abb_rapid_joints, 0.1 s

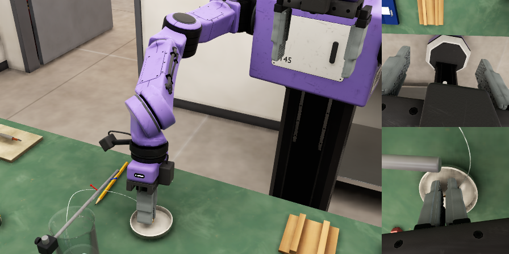R joints 94 7 77 38 -55 -87 -53, 707 -97 24, 20 7 -98, -92 -32 -21, 9. L joints 138 -6 19 30 45 -140 69, 579 126 355, 0 0 -100, 0 -100 0, 94. Torso joints 667. Camera 1142 271 588, -71 -45 -54, -54 84 2
T_ROB_R: MoveAbsJ [94.1,6.9,76.9,37.7,-54.5,-87.3,-53.3], vmax, fine, tool0;
T_ROB_R: g_MoveTo 9.0;
T_ROB_L: MoveAbsJ [138.4,-6.2,19.3,29.7,45.0,-139.6,69.4], vmax, fine, tool0;
T_ROB_L: g_MoveTo 94.0;
Set_torso [667.4];

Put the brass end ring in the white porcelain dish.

T_ROB_R: g_MoveTo 8.0;
T_ROB_L: MoveAbsJ [138.3,-6.2,19.3,29.6,45.0,-139.6,69.4], vmax, fine, tool0;
